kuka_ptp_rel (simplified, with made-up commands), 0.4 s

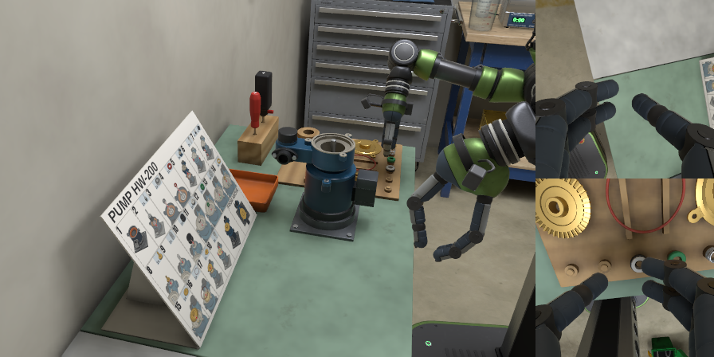R joints 17 -18 118 41 -100 93, 351 -225 86, 1 1 -100, -22 -98 -1, 30, tips 0 -24 145, 12 23 146, -12 23 146. L joints 49 -6 138 43 -92 115, 399 457 293, 34 25 -91, 87 -45 20, 13, tips 0 15 145, 12 -14 147, -12 -15 147. Torso joints 723. Base. Camera 590 1042 740, 5 -85 -52, -100 -7 2

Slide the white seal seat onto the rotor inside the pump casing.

R: PTP_REL {A1 1.77, A2 -0.87, A3 -0.98, A4 -0.43, A5 -0.53, A6 -3.87}
R: GRIP(30.3)
L: GRIP(12.4)
